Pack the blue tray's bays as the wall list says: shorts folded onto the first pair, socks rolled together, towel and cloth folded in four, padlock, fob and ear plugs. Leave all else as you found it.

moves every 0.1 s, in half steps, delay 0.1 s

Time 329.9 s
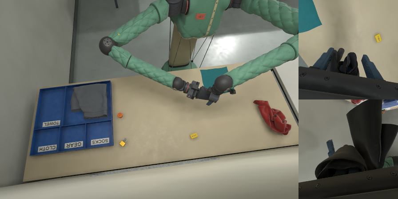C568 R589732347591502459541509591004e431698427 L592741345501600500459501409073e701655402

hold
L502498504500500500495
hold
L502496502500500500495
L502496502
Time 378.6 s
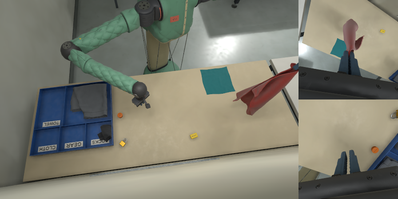C568 R480753344500600500430500428008e374694414 L663658348500600500407500464003e695635468

hold
hold
hold
R502496502
R506498498496498498500
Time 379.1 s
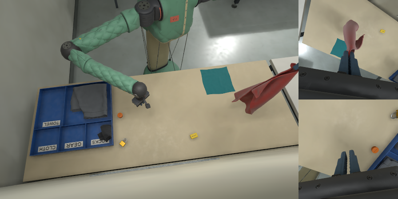C568 R480753344500600500430500428008e374694414 L663658348500600500407500464003e695635468

R510498492492494496500
R515500485490492494500
R521500477486490493500
R525500471482486493500
R531498467478482491500
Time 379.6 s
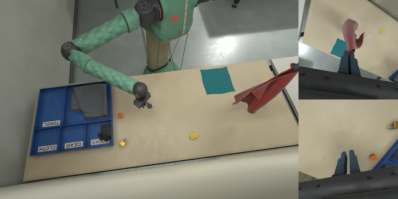C568 R484754339505599491435496424008e375694414 L663658348500600500407500464003e695635468

R539496461474478489500
R543494458470476489500
R548490454466472487500
R552484454462468487500
R556478454460464487500
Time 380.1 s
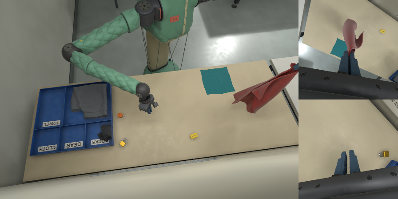C568 R496753327520592467454479414008e376695411 L663658348500600500407500464003e695635468

R563472458456462490500
R569464461452458490500e513500478
R571458471450456490500e513498480
R571454477446454492500
R565452484442450496500
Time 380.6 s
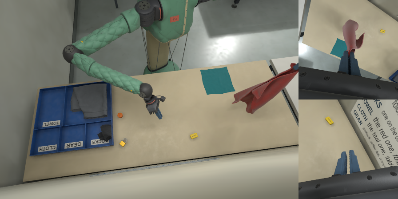C568 R514745316546569444484445418008e378695409 L663658348500600500407500464003e695635468

R552452490438448500500
R536454495432448504500
R520458501428450511500
R512462510424450515500
R507470520424452515500
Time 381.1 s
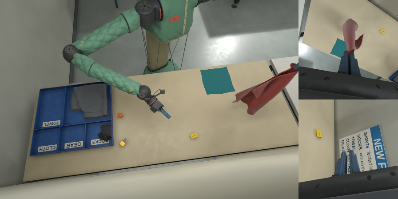C568 R524734314572536440519408467008e377696410 L663658348500600500407500464003e695635468

R503476530425452517500
R502484542427454517500
R500492550427454517500
R494502556431454517500
R490508560434456514500
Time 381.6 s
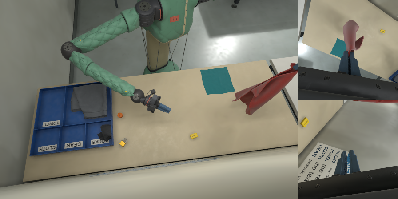C568 R525730324591513461532417545008e373697416 L663658348500600500407500464003e695635468

R486516567436458514500
R482520567442460512500
R480522565448460510500
R478526561452462510500
R476528559456464508500
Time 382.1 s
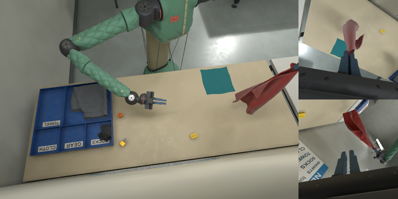C568 R520736341599511492512459591008e370696422 L663658349500600500407500464003e695635468

R474528553462466507500
R474524547468470505500
R476522543472474503500
R479518537476478503500
R483514529482482503500
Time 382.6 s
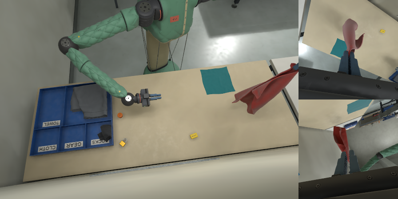C568 R512744354597518516486491599008e368696425 L663658348500600500407500464003e695635468

R487512522488486502500
R491506516492490502500
R496500508
R500498504
hold
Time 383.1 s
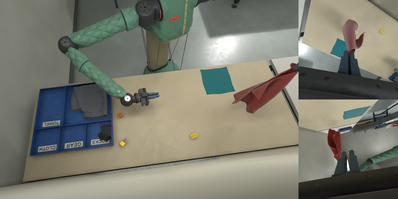C568 R510747358595521523476500597008e368695426 L663658348500600500407500464003e695635468

hold
hold
L484492507502498502500
L464488511504494506500
L444484514508488508500
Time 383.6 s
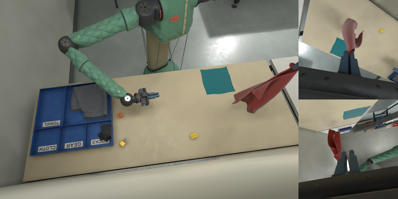C568 R510747358595521523476500597008e368695426 L661658349499600501407500463003e694635468

L431482517510484508500
L423480519510482510500e467490467
L425480519510482512500e469490471
L425480519510480512500
L425480519510480510500
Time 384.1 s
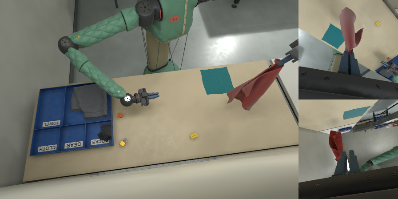C568 R509747358595521523476500597008e368695426 L641653352490599510414496448003e689631464

L427480517510482510500
L425478517510482512500
L423478517512482512500e465492469
L423480519512480510500
L425480519510480510500
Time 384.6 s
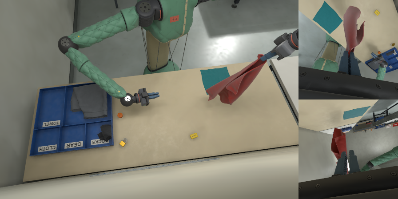C568 R510747358595521523476500597008e368695426 L620649356478596518425496434003e683628459

L425480517510482512500
L425478517510482512500
L426480515510482510500e465492475
L425480517510480510500
L425478517510480510500
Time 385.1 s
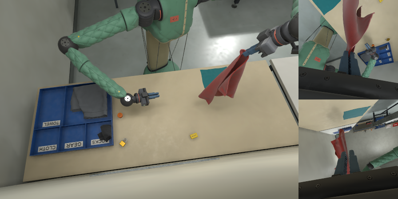C568 R510747358595521523476500597008e368695426 L598644360466591523439497421003e677625456

R500496504 L432480514508484510500
L444482514508486508500
L458486512506488508500e477498481
L472490509504492506500
L486494507
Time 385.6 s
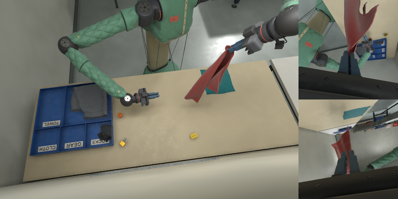C568 R510747358595521523476500597008e368695426 L582640362457587524450500413003e672623454

L496496504
L500496504
L502496504500498500500
hold
hold
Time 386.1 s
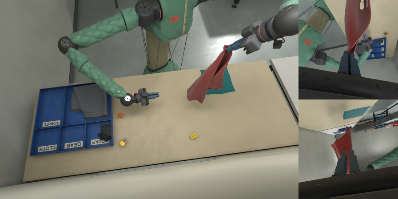C568 R510747358595521523476500597008e368695426 L581640362456586524451500413003e672623453

hold
hold
hold
hold
hold
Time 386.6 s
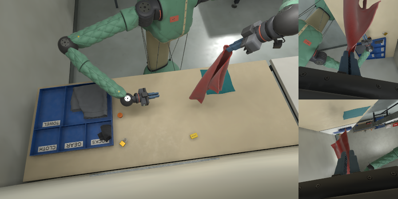C568 R510747358595521523476500597008e368695426 L581640362456587524451500413003e672623454

hold
hold
hold
hold
hold
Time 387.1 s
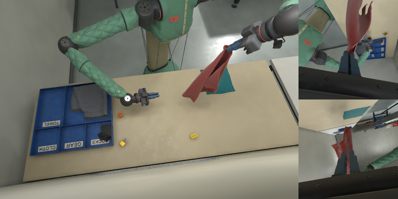C568 R510747358595521523476500597008e368695426 L581640362456586524451500413003e672623454

hold
hold
hold
hold
hold
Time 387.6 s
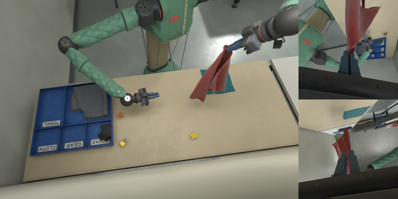C568 R510747358595521523476500597008e368695426 L581640362456587524451500413003e672623454

hold
hold
hold
hold
hold
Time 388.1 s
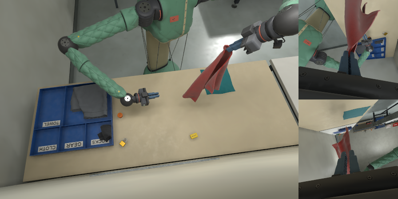C568 R510747358595521523476500597008e368695426 L581640362456586524451500413003e672623454

hold
hold
hold
hold
hold
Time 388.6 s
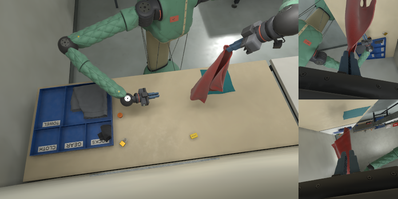C568 R510747358595521523476500597008e368695426 L581640362456587524451500413003e672623454

hold
hold
hold
hold
hold
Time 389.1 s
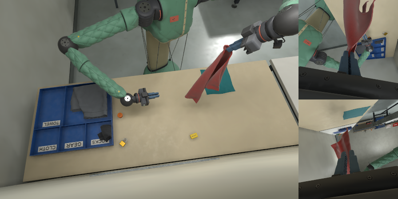C568 R510747358595521523476500597008e368695426 L581640362456587524451500413003e672623454

hold
hold
hold
hold
hold
